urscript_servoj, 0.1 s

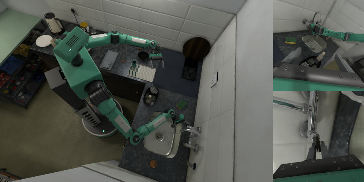R joints 13 52 -17 81 -12 -59 -28, 623 -713 982, 51 -75 -41, -50 13 -86, 15. L joints 71 7 -73 59 -48 64 -58, 648 -172 1175, -32 -88 -35, -93 22 30, 110. Torso joints 802. Base. Camera 61 -668 2223, 26 34 -91, 85 -53 4
servoj([0.2258, 0.9014, -0.2937, 1.4179, -0.2084, -1.0363, -0.4827]) # right
rq_move(219) # right
servoj([1.2467, 0.1185, -1.2661, 1.0223, -0.8329, 1.1210, -1.0169]) # left
rq_move(0) # left
set_torso([0.802])
set_base([0.000, 0.000, 0.0000])

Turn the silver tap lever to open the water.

servoj([0.2251, 0.8984, -0.2810, 1.4201, -0.2020, -1.0221, -0.4638]) # right
rq_move(255) # right
servoj([1.2464, 0.1173, -1.2658, 1.0188, -0.8323, 1.1227, -1.0186]) # left
set_base([0.000, 0.000, -0.0005])
